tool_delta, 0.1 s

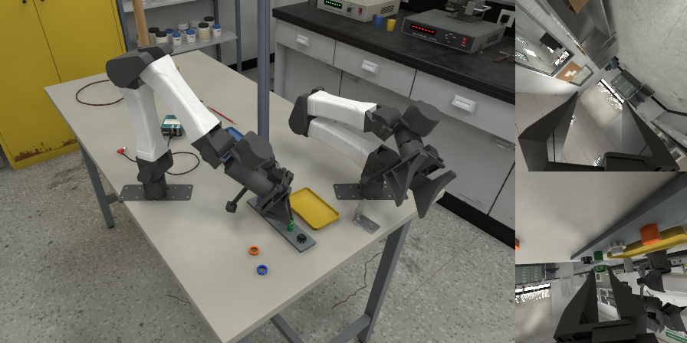R 72 646 654, 80 57 -16, 18 2 98, 23. L 333 565 604, -2 22 -97, 82 57 11, 75. Camera 694, 0 61 79, 100 0 0

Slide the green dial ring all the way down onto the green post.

R504499502501501500490
